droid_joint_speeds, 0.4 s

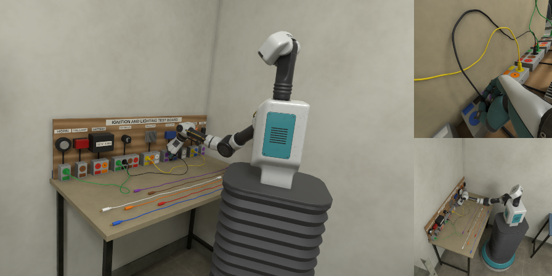R joints 39 30 62 30 -73 -99, 583 -534 45, 33 -61 -72, 37 78 -50, 1, tips 18 36 106, 18 58 108, 7 45 63, -10 43 56, -22 42 51. Torso joints 339. Base. Camera 36 996 555, 21 -95 -22, -96 -24 12

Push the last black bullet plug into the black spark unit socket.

[0.27, -0.01, -0.39, 0.08, -0.06, -0.37, 1.00, 0.000, 0.000, 0.000, 0.000, 0.000, 0.000, 0.000, 0.000, 0.000, 0.000, 0.000, 0.000, 0.000, 0.000, 0.000, 0.000, 0.000, 0.000, 0.000]
